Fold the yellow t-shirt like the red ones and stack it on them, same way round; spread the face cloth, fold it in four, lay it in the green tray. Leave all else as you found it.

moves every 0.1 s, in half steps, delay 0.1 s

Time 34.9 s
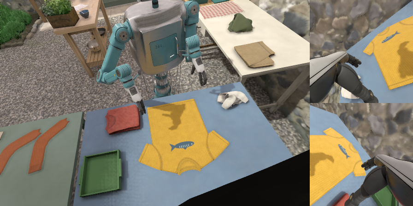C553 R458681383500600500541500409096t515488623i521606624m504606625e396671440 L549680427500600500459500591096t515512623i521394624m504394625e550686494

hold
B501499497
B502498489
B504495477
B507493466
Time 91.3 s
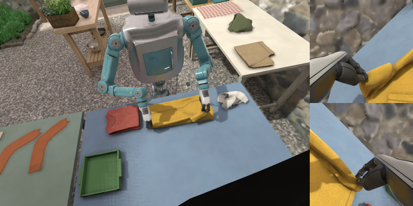C553 R467721371502599484516484403000t513543623i522553625m501553625e395686432 L554707383503598481485519597000t512455623i521457623m502447626e575693477

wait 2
L500500500500498500500
R499500503499500498500 L499500503
R498496510495500498500 L494498519497496499500
R498492514492500497500 L491496536493494499500
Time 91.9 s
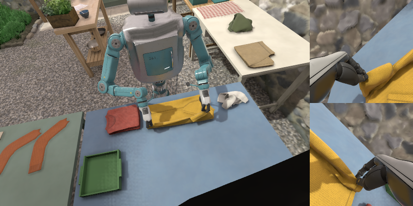C553 R467721371502599484516483403000t513543623i522553625m501552625e395686432 L554707383503598481485519597000t512455623i521457623m502447626e575693477

R497494517492500497500 L490500543492492497500
R497500517493500499500 L492508542492494497500
R497504517493500499500 L491514540495494498500
R497504517493500499500 L493516539495494498500
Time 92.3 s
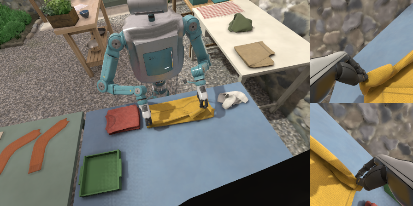C553 R467720374504597478515477404000t513543623i522553625m501552625e393686435 L552707391505597476480524595000t512455623i521457623m502447626e574696486

R496506515493500499500 L493520539493496499500t507470484
R498508514493500499500e490500512 L493524539495496498500e498500555
R498508514495500498500 L494526537495494498500
R497508513495500498500 L494530532495494498500
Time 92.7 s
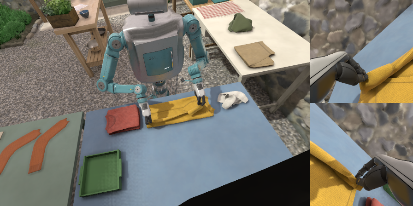C553 R466721377505596473515472405000t513543623i522553625m501552625e391687439 L551711400507596472477529593000t512455623i521457623m502447626e572697498

R497510513496500500500 L493534530495496498500
R499510512496500500500 L495534530495496498500
R498512510496500500500 L496536527495496498500
R498514510496500500500 L495538525
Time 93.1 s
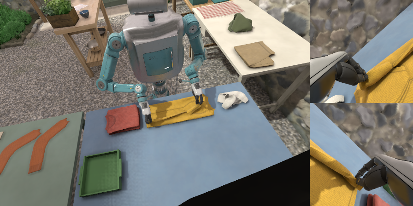C553 R466723380505595469515469406000t513543623i522553625m501552625e390687442 L549718406509594468474533591000t512455623i521457623m502447626e570696509

R497514508496500500500 L496540522497498499500
R499514507497500499500 L498536519497498499500
R500508504 L499522512
hold
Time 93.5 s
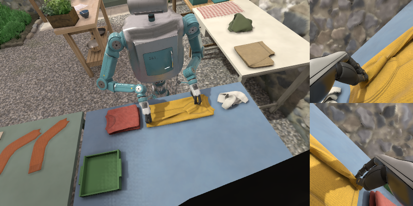C553 R465726382505594466515466407000t513543623i522553625m501552625e389688444 L549726411510594466473535589000t512455623i521457623m502447626e567695516

hold
hold
hold
Rt505522489i497483492m504492496 L502500499503498501500t506477488i498511494m503510494
Rt503504497i498499497m503503498 Lt504497497i500495500m502498498
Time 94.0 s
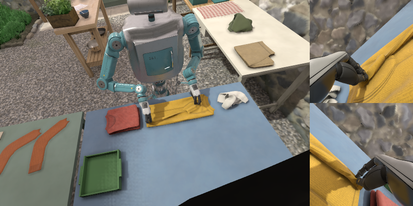C553 R466726382506594466515466407000t513543623i522553625m501552625e389688445 L549727412510594466472535589000t512455623i521457623m502447626e566695517

R501500502503500501500t502486501i498513500m501512499 L500500500505500502500t503517502i501481503m501488500
R499500503507500501500t501481502i498517501m500513500 L499500503t503521502i502477502m500487499
R499500503510500502500t502479503i499516501m501515501 L500500504505500502500t505524502i501483502m500486499
R500500504510500502500t500490501i500507500m501508501 L499500507505500502500t501511500i499489500m500493500
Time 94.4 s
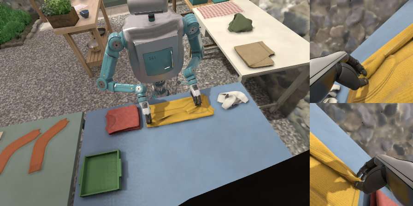C553 R465726382505595470515469406021t515530624i521566626m503564625e389688444 L549727412510595470472532590018t515470625i522438625m504435625e567695516

R501500506507500501500t500497500m500503500 L499498507508500503500t500503500
R499500507509500500500t500501500i500499500 L498500510510500502500
R497500508510500502500t500501500 L499500512510500502500e511498495
R498500510510500502500 L497500513508500503500
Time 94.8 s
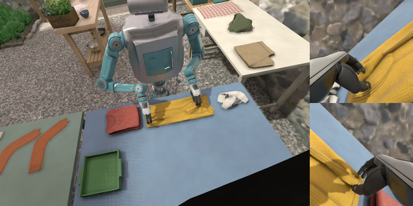C553 R465726384504597476515476404031t515524625i521570625m504570625e389688443 L548727414508597475471526592030t515476625i521431625m504430625e567695515

R499500512508500503500 L496500515509500504500
R498498514507500501500 L496498520509500504500
R496494515505500502500 L496494520508500503500
R496492515505500502500 L497492517507500501500
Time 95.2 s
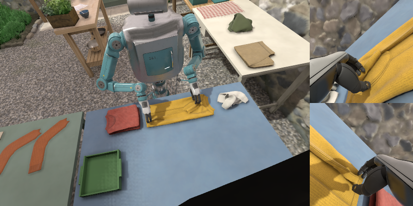C553 R465726387503598482516481403031t515524625i521569625m504570625e389688443 L548726418505598481471519594030t515476625i521431625m504430625e569695515

R497488513505500502500 L497488517507500501500
R498478510504500500500 L499478516505500502500
R499468507504500500500 L498470514505500502500
R499454503507500501500e504492476 L497456508505500502500
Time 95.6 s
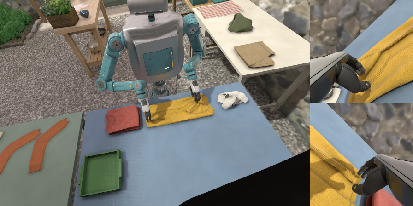C553 R464722390503599485516485402031t515524625i521569625m504570625e389687442 L547723422504599486471515594030t515476625i521431625m504430625e570694516

R500448500508500503500e507490470 L499450503508500503500
R500466500505500502500e505494479 L501466502
hold
hold
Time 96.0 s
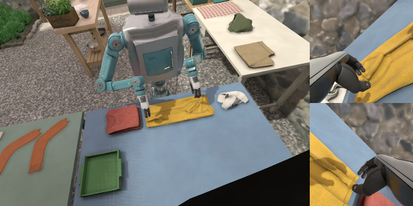C553 R464714390502599489516489402031t515524625i521569625m504570625e390686438 L547715423503599490470511595030t515476625i521431625m504430625e570695512

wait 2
R500500500
R500502496503500501500 L498502487503494501500
R503508487510500502500 L497508468509484504500
R505512479514500502500 L495512454514478506500
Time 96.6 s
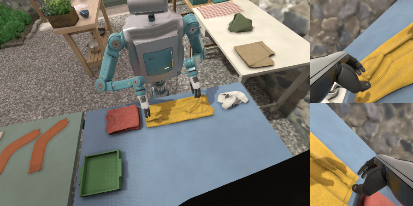C553 R464715390501599490516490402031t515524625i521569625m504570625e390686437 L547715422503600491469510594030t515476625i521431625m504430625e569696510

R505514479517500503500 L492512448515476508500
R504514482515500504500 L493510450515476508500
R504512482514502502500 L494510452515476508500e472504418
R505520479516500501500 L494520452515476508500e494496425
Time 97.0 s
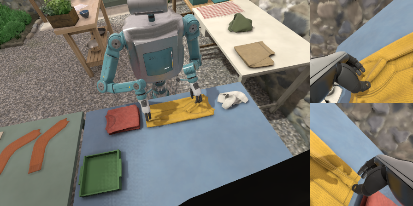C553 R465718386499600502516502401031t515524625i521569625m504570625e394686433 L545718412498600502453497588030t515476625i521431625m504430625e559701494

R506534477517500503500 L497534454513474507500e506490436
R504542480514500502500 L500542469507478505500e510492462
R501540493 L500540487504490503500e505498493
R499530503 L496530502501498502500e500500509
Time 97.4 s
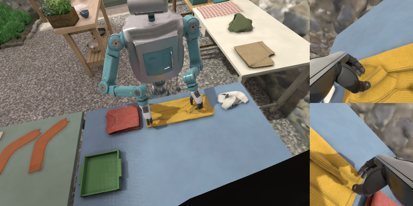C553 R466725382498599514516514402031t515524625i521569625m504570625e397686431 L544725403492599511437486577030t515476625i521431625m504430625e559700481

R499518507 L492516511
R498508514 L489508514
R496504520 L484502522
R495502525 L478500527
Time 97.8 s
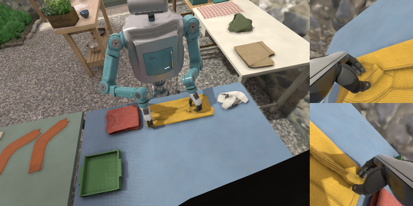C553 R466729384498599514516514402031t515524625i521569625m504570625e397687433 L543728405491599511437486577030t515476625i521431625m504430625e558700483

R496500527 L478500527
R495500525 L478500527
R496500524 L478500527
R496500524 L478500527
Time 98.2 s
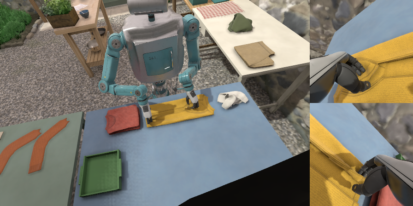C553 R465729390498599514516514402031t515524625i521569625m504570625e394687436 L538728411491599511437486577030t515476625i521431625m504430625e556701489

R496498524 L478500527
R495500525 L478502527
R496500524 L479500524
R497496521 L479496524
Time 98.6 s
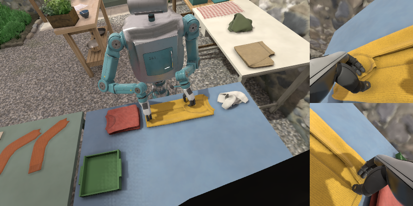C553 R464729395498599514516514402031t515524625i521569625m504570625e393688439 L533728417491599511437486577030t515476625i521431625m504430625e553702493

R497488517 L480488523
R497474513498500501500 L483474520499502498500
R498458510496500500500 L489460514496506496500e504500496
R499460507495500498500 L494462510496506496500
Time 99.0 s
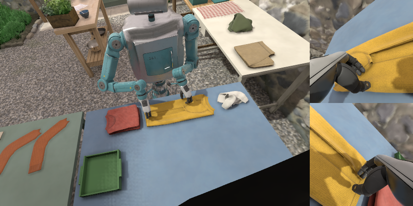C553 R463724399498599513516513402031t515524625i521569625m504570625e392688439 L529724421492599510438487578030t515476625i521431625m504430625e552702494

R499480503
R500496500498500501500 L500496500
hold
L500500500
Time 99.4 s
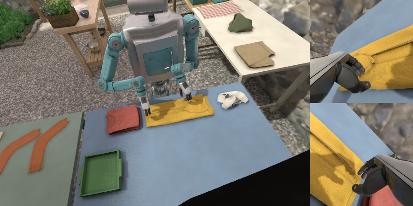C553 R463720399499599510516510402031t515524625i521569625m504570625e392687439 L529721422494599508440490579030t515476625i521431625m504430625e553702493

B500504495
B500514482
B501526464
B502537450
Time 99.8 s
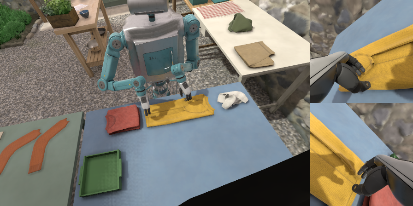C553 R463721400499599510513510401031t515524625i521569625m504570625e393687442 L529721422494599509441490580030t515476625i521431625m504430625e555702492

B502543443
B501542444
B501535452
B501523467
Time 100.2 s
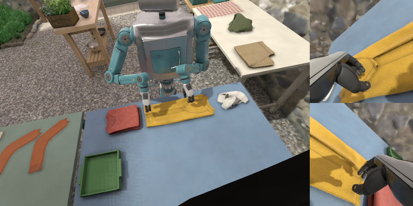C553 R466720407500599510497510401031t515524625i521569625m504570625e403687460 L534721418496599509456490589030t515476625i521431625m504430625e571702483

B501510486
hold
hold
hold
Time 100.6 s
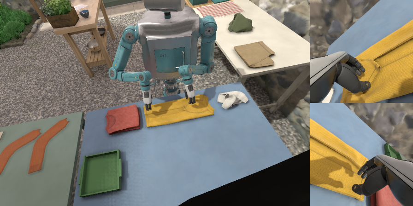C553 R467721409501599510491510401031t515524625i521569625m504570625e407687466 L536721416496599510461490592030t515476625i521431625m504430625e576702478

hold
hold
hold
R496498502499486498500t500502500i500499500 L488496490498512501500t500497500m500501500
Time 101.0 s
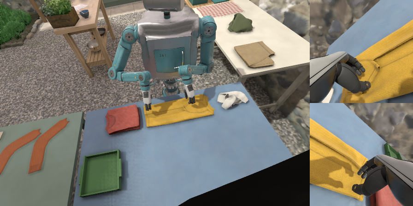C553 R466721409501599510491510401031t515524625i521569625m504570625e407687466 L535721416496599510461490591030t515476625i521431625m504430625e576702479

R493496504497472499500t500506499i500496500m500498500 L476494479497524499500t500493499i500502500m500502500
R488496504497466499500t500502500i500498500 L471494474497528499500t500498500i500501500m500502500
R488496504496464497500t500505499i500497499 L471494474496528502500t500497500i500501500
R490496503496466497500t500499500i499500500m500499500 L471492474496528502500t500502500i500501500m500501500
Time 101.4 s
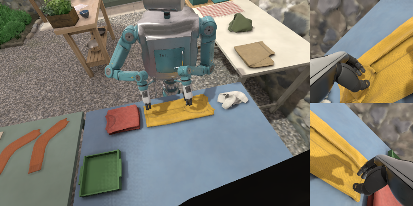C553 R465720410500600508511508401025t515528624i521567625m504568625e401684467 L531719411498600508476491597025t515472624i521432625m504432625e576701475

R491496504497466499500i500501500 L471492474496530500500
R490496503497466499500i500501500 L471492474496530500500
R488496504496466497500 L471494474496528500500
R489496505496466497500 L471492474496528502500e505492466
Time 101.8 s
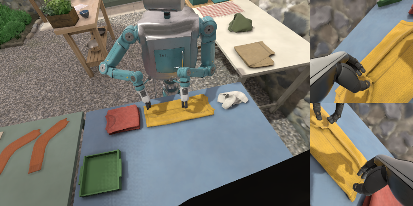C553 R462719411499600505539505408025t515527624i521567625m504567625e391674469 L524718405500600505501495600025t515473624i521433625m504433625e576700467

R490496503496466497500 L471492474496528502500e514488457
R490496503496466497500 L471494474496528502500e520484452
R490496503497466499500 L472494476496528502500e514484457
R489498505499466498500 L474492475496528500500e505486466
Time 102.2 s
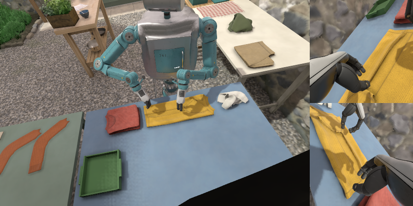C553 R460718411499600502561503421025t515527624i521567625m504567625e385666469 L517716399500600503522497598025t515473624i521433625m504433625e579697457

R491496504499464498500 L471492474496528500500
R490496503496466497500 L471492474496528502500
R490498503496466497500 L470494475498528501500
R493500504499470498500 L459500476498530501500
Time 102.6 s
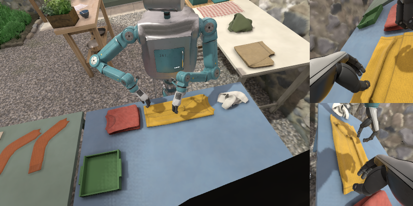C553 R459717412500600500578500437025t515527624i521567625m504567625e382661469 L512715395500600501539499592025t515473624i521433625m504433625e579695453

R496504500500472500500 L446506478498532501500
R500506500500474500500 L441510480500534500500
R500506500500474500500 L439510481501534502500
R501508502500474500500 L441510480499532503500
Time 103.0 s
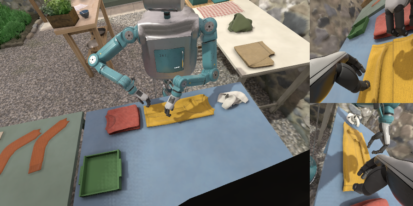C553 R458718412500600500589500454025t515527624i521567625m504567625e381659467 L500716390501600500561499580025t515473624i521433625m504433625e575692445

R501508502500474500500 L441510480499532503500
R500506500500474500500 L440508479500534500500
R498506501500472500500 L440508479500534500500
R499506503500472500500 L441510480500532500500
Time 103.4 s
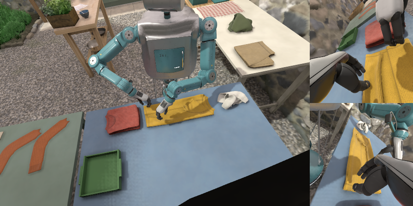C553 R458720413500600500597500476025t515527624i521567625m504567625e383659464 L486719385501600500580499560025t515473624i521433625m504433625e565686436

R501506502500474500500 L441510480499532503500
R500508500500474500500 L439510481499534503500e460456460
R500508500500474500500 L439510481500534500500e460442451
R500506500500474500500 L440508479500532500500e450436454
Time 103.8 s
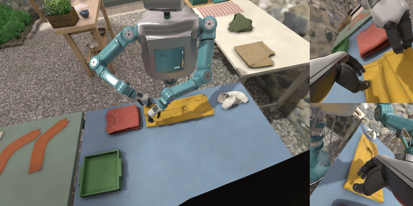C553 R458721413500600499600500493025t515527624i521567625m504567625e384660462 L474721382500600500591500541025t515473624i521433625m504433625e558680430

R498506501501476502500 L445508480501530502500e443438466
R500504500501484502500 L467504488499518503500e462462483
L488502495498506501500
hold
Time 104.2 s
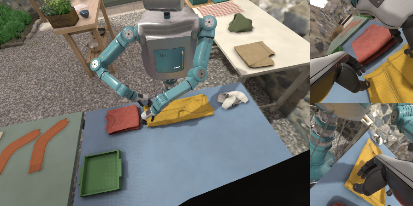C553 R458722413500600500600500508025t515527624i521567625m504567625e386662459 L465722378500600500597500524025t515473624i521433625m504433625e547668423

hold
R500514500501500497500 L503514501e504500498
R504528500 L505528502501502502500e505498497
R507534501501500497500 L507534501e505498497
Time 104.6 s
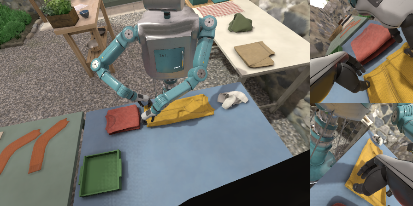C553 R458724413501600500600499508025t515527624i521567625m504567625e386663459 L465724378500600500597500524025t515473624i521433625m504433625e547668423

R507532501 L507532501e504500498
R503520501499498498500 L504520500e502500499
hold
R500500500500500500500
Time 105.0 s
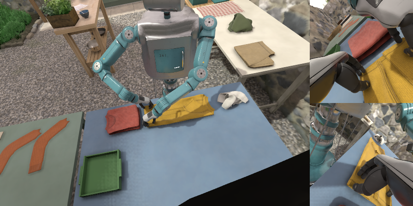C553 R459730413502600500600498509025t515527624i521567625m504567625e388666459 L466729378499600500597501523025t515473624i521433625m504433625e548668422

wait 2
R502502499 L500502500
R502504499 L500506500
R500504500 L500508500
L500506500
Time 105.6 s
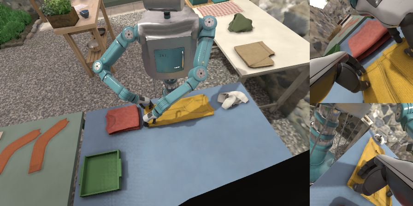C553 R459730413502600500600498508025t515527624i521567625m504567625e388666459 L466730378499600500597501523025t515473624i521433625m504433625e547668422

R500504500 L500506500
R500504500 L500506500
L500506500
R500504500
L501506502t500499500i500500501
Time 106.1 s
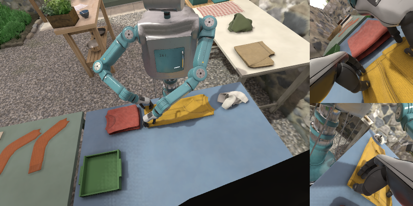C553 R459730413502600500600498508025t515527624i521567625m504567625e389666459 L466731378499600500597501523025t515474624i521434625m504433625e547668423

R500506500t499499501
Ri500501500
R498504501t500504500i500498500m500498500 L502508499i500499500
Rt500507498i500497499m500497499
Rt500505499i500497500
Ri500499500m500499500 Li501498500m501499500
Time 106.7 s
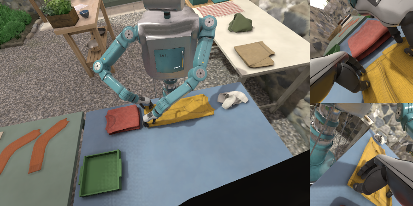C553 R459730413502600500600498508022t515529624i521565625m504566625e389666459 L466731378499600500597501523024t515473624i521434625m504434625e547668423

R502504499t501503499i500498500m500499500 Lt500497500i500503500m500503500
R504504500t502514496i500491498m500495499 L504506500t500495500i500504500m500504500
R507506501t503525490i499484494m501491497 L505506502m500504500
R509504500t503526488i499482493m501490496 L508508503t500495500i500505500m500504500
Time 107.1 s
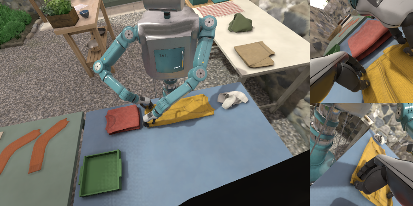C553 R460731413502600500600498508008t516538622i521560624m504562624e389666459 L466731378499600500597501523019t515471624i521436625m504436625e547668423

R507504501t502520491i499485494m500492497 L510508502t500496500i500505500m500504500
R509504500m500494498 L510508502t500496500i500505500m500504500
R510504502t502520491i500484494m500494498 L510508502t500495500i500506500m500504500
R510504502t503521490i500483493m500493498 L510508502t500495500i500506500m500505500
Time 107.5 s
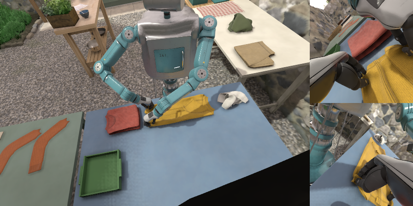C553 R462731413502600500600498508000t516543621i520558624m504557623e390667458 L467731379499600500597501523011t515467624i521440626m504441625e549669423

R510504502i500482493 Lt500495500i500507499m500505500
Rt502522489m501493497 L507510501t501495500i500509499m500505500
R503506501t502523489i499481492m501493497 Lt501494500i500503499m500505500
R500506500m501493497 Lt501493500m500505500
